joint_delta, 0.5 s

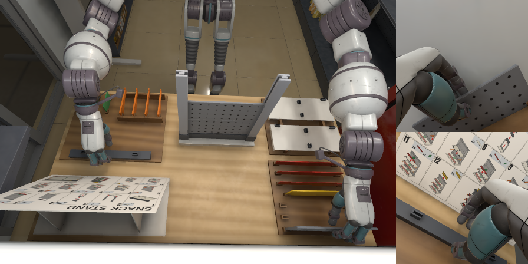R joints 41 35 -19 86 33 -70 13, 792 -377 919, 0 0 -100, 100 1 0, 38, tips 21 29 153, 30 87 155, 6 87 155. L joints 72 31 -61 46 43 -24 24, 1031 362 965, 40 0 -92, -92 1 -40, 15, tips 22 -40 153, 30 -76 154, 6 -76 154. Torso joints 557. Base. Camera 1081 -80 1639, -46 3 -89, -1 100 4

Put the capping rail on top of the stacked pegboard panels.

Rt501500500i499500500 L499499500498499502500492t500495500i500503500m500505500 B500500500
